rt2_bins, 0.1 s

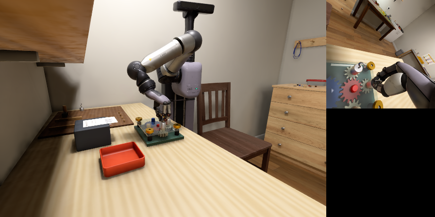R 436 -306 863, 0 0 -100, 71 71 0, 0, tips 13 33 103, 20 45 104, 5 45 104, -9 34 55. Base. Camera 945 -478 1043, -92 32 -25, 33 95 0

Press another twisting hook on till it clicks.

0 128 128 128 128 128 128 255 128 128 128 128 128 128 128 128 128 128 128 128 128 128 128
